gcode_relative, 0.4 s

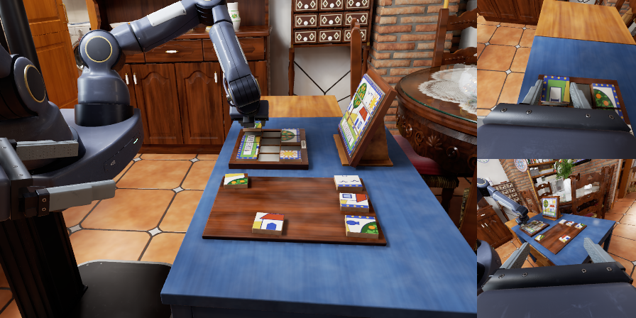R 323 -416 242, 64 74 -23, 73 -67 -14, 110. L 468 297 57, 1 77 -64, 100 -1 0, 55. Base. Camera 577 -806 435, -13 90 -41, 99 12 -5

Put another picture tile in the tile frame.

T2 G91 G1 X-0.6 Y1.3 Z-2.5 A0.0 B0.0 C0.4 S45.9
